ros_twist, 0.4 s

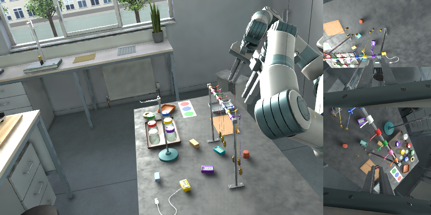R 486 -59 403, 42 -9 -90, 87 -26 43, 13. L 374 214 448, 41 -3 -91, -44 87 -23, 24. Base. Camera 218 1144 932, 43 -77 -46, -90 -41 -15

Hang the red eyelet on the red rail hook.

right_twist: {linear: {x: -0.011, y: 0.117, z: -0.044}, angular: {x: 0.12, y: -0.03, z: -0.22}}
right_gripper: {position: 0.008}
left_twist: {linear: {x: 0.000, y: 0.001, z: 0.000}, angular: {x: 0.00, y: 0.00, z: 0.00}}
left_gripper: {position: 0.024}
cmd_vel: {linear: {x: 0.000, y: 0.000}, angular: {z: 0.000}}
